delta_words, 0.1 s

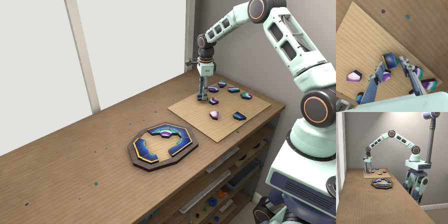R 173 709 1091, 1 100 0, -10 0 99, 50. Base. Camera 754, -1 61 80, 100 1 0

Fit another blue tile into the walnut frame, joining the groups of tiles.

R left 10 up 23 near 20 tipaway 0 close 6 B500500500
